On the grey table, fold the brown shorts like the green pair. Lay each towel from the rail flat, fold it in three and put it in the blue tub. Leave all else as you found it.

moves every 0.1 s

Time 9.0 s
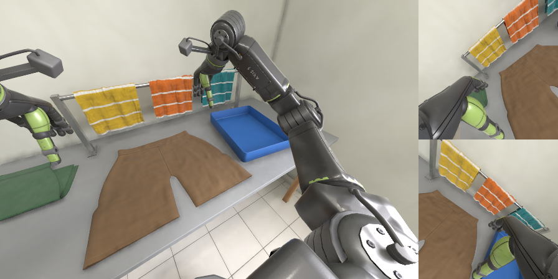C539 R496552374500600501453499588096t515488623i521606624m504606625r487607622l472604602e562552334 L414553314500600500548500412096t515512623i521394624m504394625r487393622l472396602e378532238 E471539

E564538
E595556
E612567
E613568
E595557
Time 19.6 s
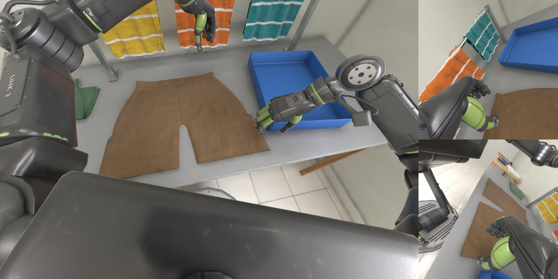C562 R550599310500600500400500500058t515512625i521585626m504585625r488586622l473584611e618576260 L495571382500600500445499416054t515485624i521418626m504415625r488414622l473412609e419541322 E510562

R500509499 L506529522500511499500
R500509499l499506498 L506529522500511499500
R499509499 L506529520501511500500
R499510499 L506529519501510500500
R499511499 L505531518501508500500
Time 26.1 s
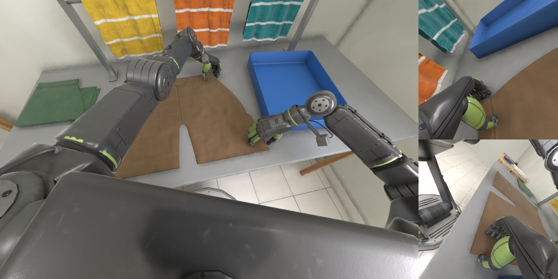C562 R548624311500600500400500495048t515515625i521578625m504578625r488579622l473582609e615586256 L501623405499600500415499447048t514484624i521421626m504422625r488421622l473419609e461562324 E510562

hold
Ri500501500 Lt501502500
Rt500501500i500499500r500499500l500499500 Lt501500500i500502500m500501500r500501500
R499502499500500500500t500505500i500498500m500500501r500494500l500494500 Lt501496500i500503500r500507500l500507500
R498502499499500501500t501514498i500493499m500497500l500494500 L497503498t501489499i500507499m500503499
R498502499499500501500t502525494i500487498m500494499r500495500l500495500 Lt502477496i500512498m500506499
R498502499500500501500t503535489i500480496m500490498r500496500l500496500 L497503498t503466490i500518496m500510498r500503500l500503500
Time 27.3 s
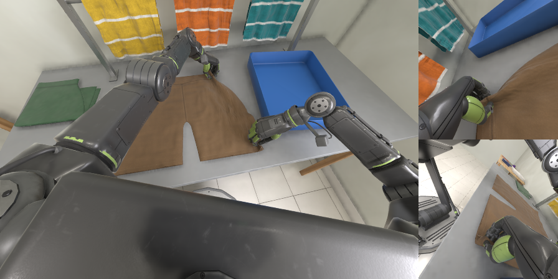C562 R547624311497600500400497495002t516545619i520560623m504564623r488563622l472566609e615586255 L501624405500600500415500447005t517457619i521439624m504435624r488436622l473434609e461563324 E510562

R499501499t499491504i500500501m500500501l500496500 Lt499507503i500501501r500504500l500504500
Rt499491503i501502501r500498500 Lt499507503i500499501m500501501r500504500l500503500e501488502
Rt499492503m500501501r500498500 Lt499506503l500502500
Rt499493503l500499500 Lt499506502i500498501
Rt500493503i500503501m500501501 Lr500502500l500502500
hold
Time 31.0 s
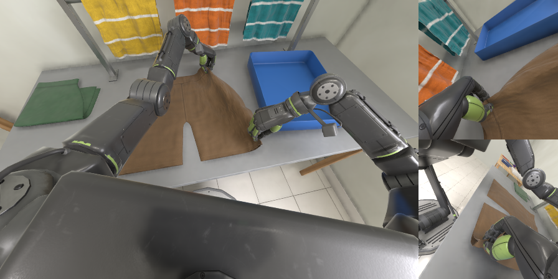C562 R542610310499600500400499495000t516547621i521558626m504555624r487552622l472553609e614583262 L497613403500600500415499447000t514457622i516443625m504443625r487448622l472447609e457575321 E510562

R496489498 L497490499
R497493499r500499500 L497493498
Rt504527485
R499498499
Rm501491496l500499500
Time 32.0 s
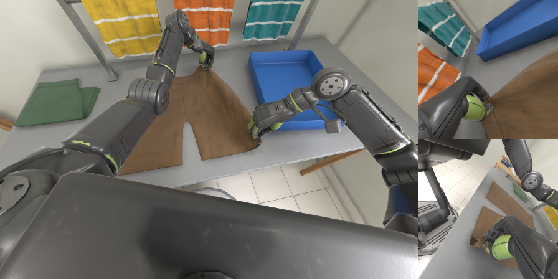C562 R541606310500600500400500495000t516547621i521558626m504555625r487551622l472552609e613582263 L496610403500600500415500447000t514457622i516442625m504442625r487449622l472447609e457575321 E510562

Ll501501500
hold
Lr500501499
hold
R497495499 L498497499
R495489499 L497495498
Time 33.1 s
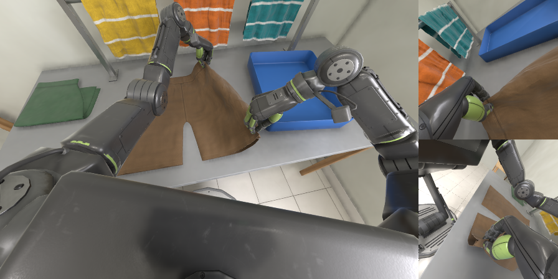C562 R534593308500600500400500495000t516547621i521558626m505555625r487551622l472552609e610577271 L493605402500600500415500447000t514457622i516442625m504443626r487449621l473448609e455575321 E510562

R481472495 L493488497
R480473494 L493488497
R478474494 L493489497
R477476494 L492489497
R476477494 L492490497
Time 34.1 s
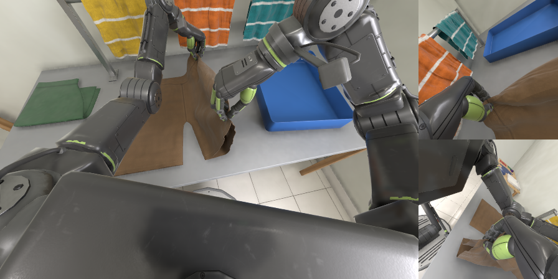C562 R509569303500600500400500495000t516547621i521558626m505555625r487551622l472552609e592563293 L485595400500600500415500447000t514457622i516442625m504443626r487449621l473448609e451574322 E510562

R485491495 L496495498
R492494496 L498497498
R497497498
L500498499
hold
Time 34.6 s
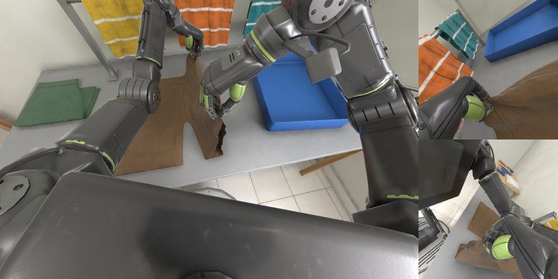C562 R504566302500600499400500495000t516547621i521558626m505555625r487551622l472552609e588561296 L484594400500600500415500447000t514457622i516442625m504443626r487449621l473448609e450574322 E510562

hold
hold
R501499499
L501499499
R501499498
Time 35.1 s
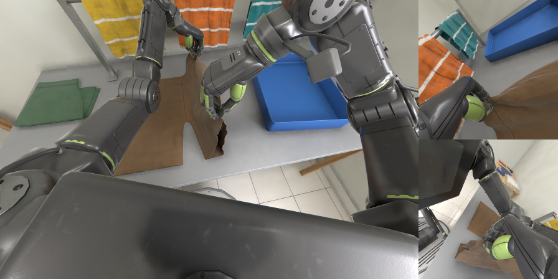C562 R504566302500600499400500495000t516547621i521558626m505555625r487551622l472552609e588561296 L484594400500600500415500447000t514457622i516442625m504443626r487449621l473448609e451574322 E510562

hold
hold
hold
B498505500
B494517500
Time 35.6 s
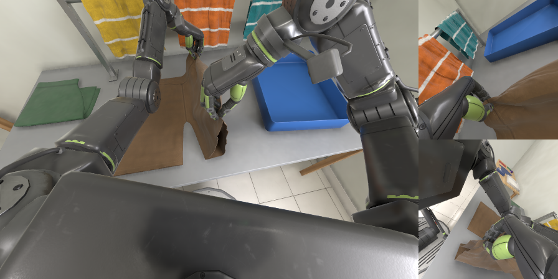C562 R504567302499600499400499495000t516547621i521558626m505555625r487551622l472552609e588561296 L484594400499600500415499447000t514457622i516442625m504443626r487449621l473448609e450574322 E510562

L498498498 B489531500
B485543501
B483551501
B482553501
B483549501
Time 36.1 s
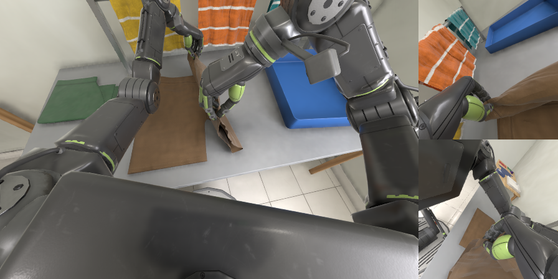C562 R504566302500600500400500495000t516547621i521558626m505555625r487551622l472552609e589561296 L484594400500600500415500447000t514457622i516442625m504443626r487449621l473448609e451574322 E510562

R504499500500500500500 B486540501
B490527500
B495513500
hold
hold
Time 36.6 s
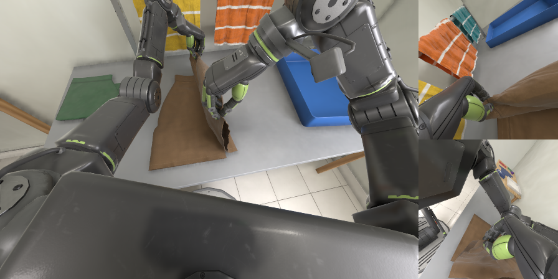C562 R506566302500600500400500495000t516547621i521558626m505555625r487551622l472552609e590561296 L485594400500600500415500447000t514457622i516442625m504443626r487449621l473448609e452574322 E510562

hold
hold
hold
hold
hold
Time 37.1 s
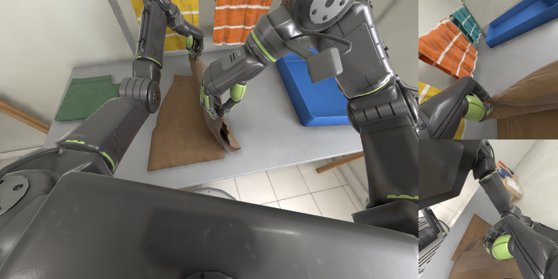C562 R505566302500600499400500495000t516547621i521558626m505555625r487551622l472552609e589561296 L484594400500600500415500447000t514457622i516442625m504443626r487449621l473448609e451574322 E510562

hold
hold
hold
Le495498501
Le487497502
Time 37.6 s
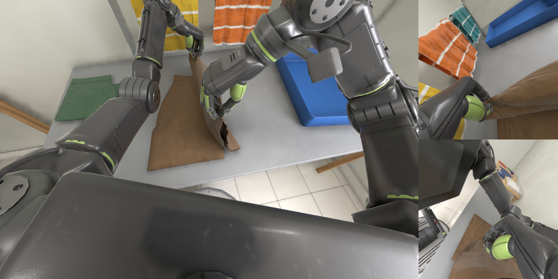C562 R505566302500600499400500495000t516547621i521558626m505555625r487551622l472552609e588561296 L484594400500600500415500447000t514457622i516442625m504443626r487449621l473448609e450574322 E510562

Le483495502
Le482494502
Le482493501
Le483492501
Le484490501
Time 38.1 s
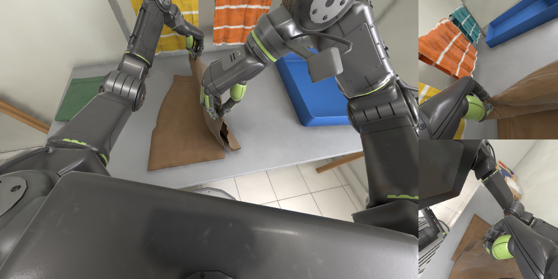C562 R505566302500600499400500495000t516547621i521558626m505555625r487551622l472552609e588561296 L484594400499600500415499447000t514457622i516442625m504443626r487449621l473448609e440571323 E510562

Le485488502
Le486488501
Le487487501
Le489487501
Le490485501
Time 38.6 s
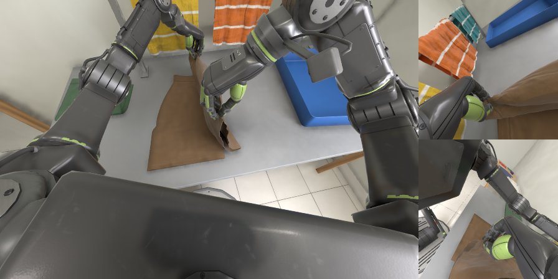C562 R505566302500600499400500495000t516547621i521558626m505555625r487551622l472552609e588561296 L484594400500600500415500447000t514457622i516442625m504443626r487449621l473448609e432564324 E510562

L500499498e491486501
Le492485501
Le493483501
Le495484501
Le497485501
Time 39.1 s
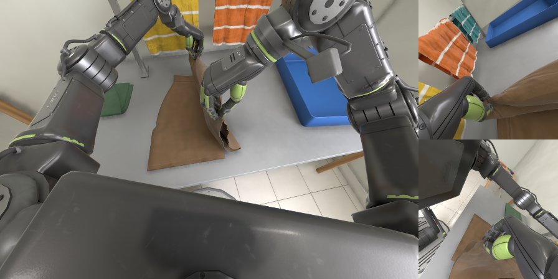C562 R505567302500600499400500495000t516547621i521558626m505555625r487551622l472552609e589561296 L484594400500600500415500447000t514457622i516442625m504443626r487449621l473448609e427556324 E510562

L500498499
hold
hold
hold
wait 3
R496501498 L499500499
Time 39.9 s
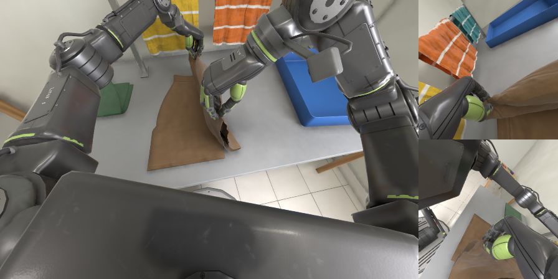C562 R505566302500600499400500495000t516547621i521558626m505555625r487551622l472552609e588561296 L484594400500600500415500447000t514457622i516442625m504443626r487449621l473448609e426553324 E510562

R490503497 L497501499500501499500
R484505496500500499500 L495502498501501497500e494502499
R480508495501499498500 L494503498501501497500e492502497
R477510495 L492504498501501497500
R476511495500500499500 L492504498501502496500
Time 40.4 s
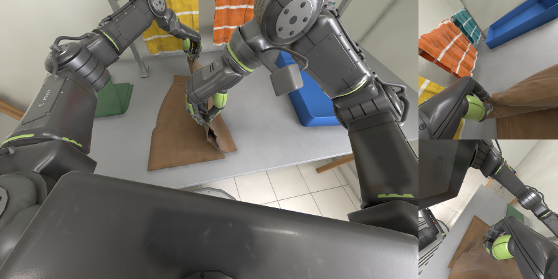C562 R496571301502600500400502494000t516547621i521558626m505555625r487551622l472552609e581561299 L482596400504600501414504449000t514457622i516442625m504443626r487449621l473448609e423555323 E510562

R476512495500500499500 L492504498501502496500
R476513495501499499500 L493505498501501496500
R477514495501499499500 L494505498501501496500
R478515495501499499500 L493506498501502496500
R479515495501500499500 L493506498501502496500
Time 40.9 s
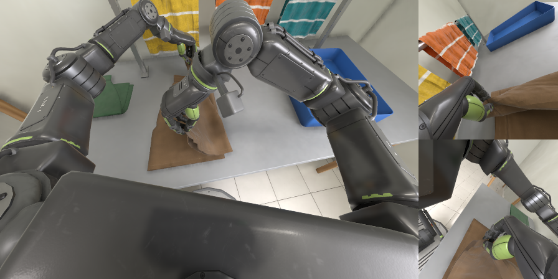C562 R482579299505600501400505493000t516547621i521558626m505555625r487551622l472552609e570563303 L478600400512599502413512452000t514457622i516442625m504443626r487449621l473448609e418560321 E510562

R480515495501500498500 L493506498501501496500
R481516495 L493506498501502496500
R481516495500499499500 L494506498501502496500
R482517495500498498500 L494507499501501497500t505470483
R482518496501499498500e485498502 L494507499501501496500
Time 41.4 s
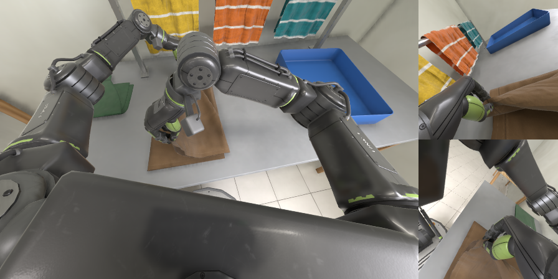C562 R471588297509600501401509491000t516547621i521558626m505555625r487551622l472552609e560566304 L474604399520598503413519455000t514457622i516442625m504443626r487449621l473448609e416564320 E510562

R482519496501499498500e488491503 L494508498501502496500
R483519496501499498500e488488503 L494508498501502496500
R484521496500499498500e489486503 L494508498501501497500
R484522496500499498500e485493501 L495508498501501497500
R485522497501499498500e483503499 L495509498502502496500
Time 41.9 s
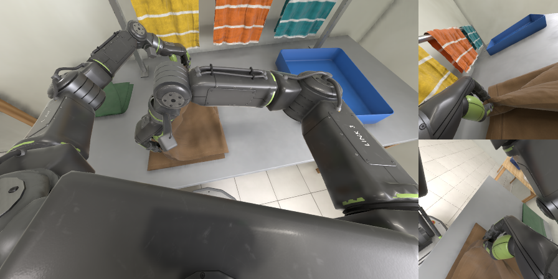C562 R461600296514599502402514489000t516547621i521558626m505555625r487550622l472552609e552560305 L471609399527596504413526458000t514457622i516442625m504443626r487449621l473448609e414569318 E510562

R486522497501499499500e483508498 L495509499502502496500
R487522497501499499500 L495510498501501497500
R489519496500499499500 L496507498501501497500
R492515497500499499500 L497505499
R495510498 L499503499500501498500
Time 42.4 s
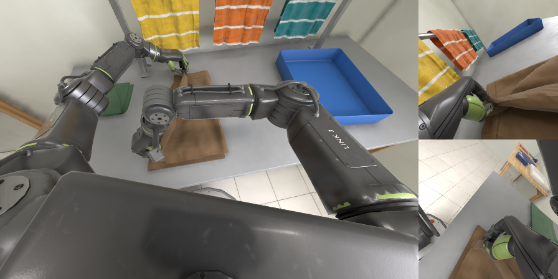C562 R455612295517599503402517487000t516547621i521558626m505555625r487550622l472552609e545565304 L468614399533594506414532460000t514457622i516442625m504443626r487449621l473448609e415572317 E510562

R498505498 L500501498
hold
hold
hold
Re498493501
Re498484503
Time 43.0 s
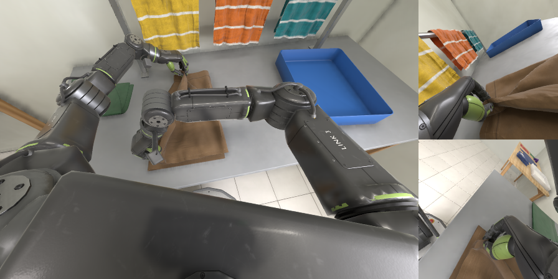C562 R454614295517599503402517487000t516547621i521558626m505555625r487550622l472552609e544565304 L468615399534594505414533461000t514457622i516442625m504443626r487449621l473448609e415573317 E510562

Re498482503
R500499499500500499500 L500499499
R499501498501500498500 L499499499501500498500
R498503497501500497500 L498501498501500496500
R496505496501500496500e486507497 L496503497502501495500
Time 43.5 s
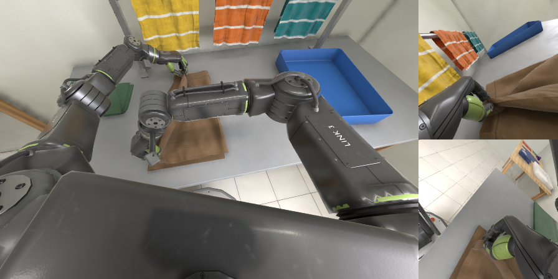C562 R453614294520598503403520487000t516547621i521558626m505555625r487550622l472552609e542559305 L467616399537593506415536461000t514457622i516442625m504442626r487449621l473448609e415574317 E510562

R494506495501500495500e484509496 L495504497502501494500
R493507495501500494500e481507495 L494505497502501493500
R493507495501500494500e482505495 L495504497502501493500
R494507495502500495500e481508494 L495504497502501494500
R495506495502500495500e485509494 L496504497502501494500
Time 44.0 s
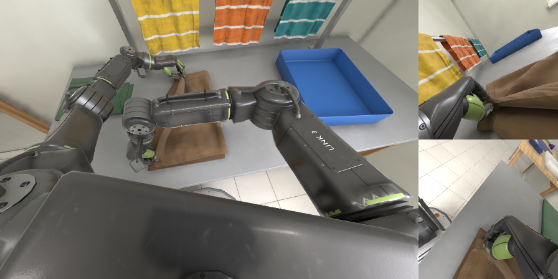C562 R450619293530595505406531488000t516547621i521558626m505555625r487550622l472552609e533564302 L464618398548587508419548465000t514457622i516442625m503442626r487449621l473448609e416578315 E510562

R496503496501500497500e488508495 L497502497501500495500r500501500
R497502497500500498500e492507496 L498501498500500498500
hold
hold
hold
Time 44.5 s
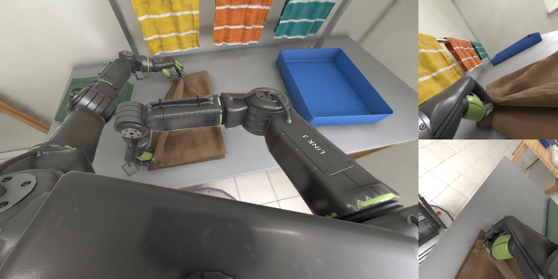C562 R449620292534594505407534488000t516547621i521558626m505555625r487550622l472552609e529566301 L463619398552585508422552466000t514457622i516442625m503442626r487449622l473448609e417579315 E510562

Rt503524487i498479491m500492496l500501500 Lt505472486i503520492m501511495r500499500l499499500
Rt501509495i499490495m499499498r500507500l499507501 Lt503487494i504511496m501503497r500493500l499494500
Rt499488502i498504499m499508500r500514501l500511500 Lt501508501i504497499m501494499r501490500l499488500
Rt499479503i497510499m499512500r500517501l500513500 Lt500516502i503491500m500491499r501486500l500485500
Rt500477504i498510500m500511501r501511499 Lt499518502i502489500m500491500r500489500
